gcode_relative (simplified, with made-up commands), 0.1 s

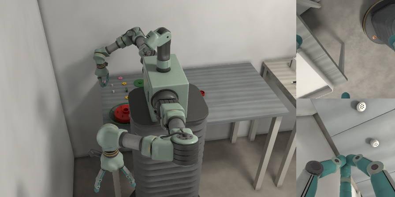R 329 -614 67, 0 -1 -100, -59 81 -1, 0, tips 0 -7 147, 7 4 148, -7 4 148. L 303 421 317, 0 0 -100, 0 -100 0, 142, tips 0 82 147, 71 -41 147, -71 -41 147. Base. Camera 276 1260 1352, -11 -79 -61, -99 15 -2

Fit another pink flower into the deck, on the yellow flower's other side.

T1 G91 G1 X-1.0 Y-6.7 Z-0.1 A0.0 B0.0 C-2.1 S24.9
T1 M100 (thumb) 0.0 -10.2 -0.1
T1 M100 (index) 8.7 4.9 -0.1
T1 M100 (middle) -7.9 4.9 -0.1
